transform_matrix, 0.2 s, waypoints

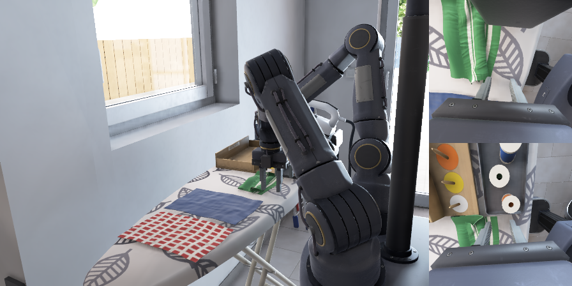R 354 -291 947, 0 -1 -100, -100 -3 0, 40. L 349 -157 946, 0 0 -100, -100 -2 0, 40. Base. Camera -66 877 1399, 49 -83 -26, -86 -50 -5
right matrix: 0.031 -1.000 0.000 0.354 -0.999 -0.031 -0.006 -0.291 0.006 0.000 -1.000 0.947; gripper: 0.040
left matrix: 0.024 -1.000 0.004 0.349 -1.000 -0.024 0.001 -0.157 -0.001 -0.004 -1.000 0.946; gripper: 0.040
base: 0.000 0.000 0.000

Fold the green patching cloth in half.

right matrix: 0.031 -1.000 0.002 0.345 -0.999 -0.031 -0.006 -0.290 0.006 -0.002 -1.000 0.950
left matrix: 0.023 -1.000 0.004 0.340 -1.000 -0.023 0.001 -0.157 -0.001 -0.004 -1.000 0.949
